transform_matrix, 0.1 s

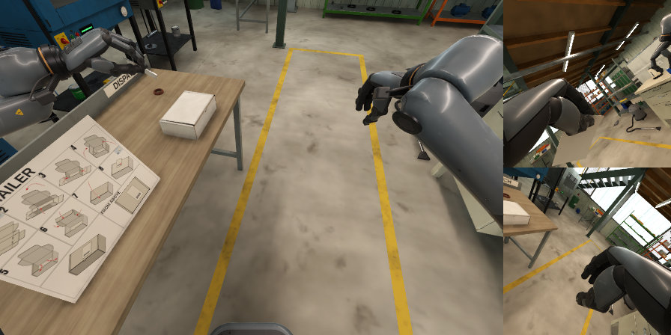R 561 -269 1151, 21 0 -98, 98 -1 21, 26, tips 17 26 124, 25 68 124, 6 69 124, -15 69 121. L 638 264 1223, 44 -63 -64, -36 53 -77, 0, tips 17 -43 123, 24 -55 124, 6 -53 124, -13 -51 119. Base. Head 0 50. Camera 128 0 1465, 64 0 -77, 0 -100 0
right matrix: 0.005 0.978 0.207 0.561 1.000 -0.006 0.003 -0.269 0.004 0.207 -0.978 1.151; gripper: 0.026; thumb: 0.017 0.026 0.124; index: 0.025 0.068 0.124; middle: 0.006 0.069 0.124; ring: -0.015 0.069 0.121
left matrix: -0.821 -0.363 0.441 0.638 -0.571 0.526 -0.630 0.264 -0.003 -0.769 -0.639 1.223; gripper: 0.000; thumb: 0.017 -0.043 0.123; index: 0.024 -0.055 0.124; middle: 0.006 -0.053 0.124; ring: -0.013 -0.051 0.119
base: 0.000 0.000 0.000
head: 0.002 0.872

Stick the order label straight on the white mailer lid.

right matrix: 0.005 0.978 0.207 0.561 1.000 -0.006 0.002 -0.269 0.003 0.207 -0.978 1.151; thumb: 0.017 0.025 0.124
left matrix: -0.820 -0.363 0.442 0.638 -0.572 0.525 -0.630 0.264 -0.004 -0.770 -0.638 1.223; thumb: 0.020 -0.062 0.115; index: 0.023 -0.041 0.117; middle: 0.006 -0.046 0.121; ring: -0.013 -0.049 0.119
base: 0.000 0.000 -0.105
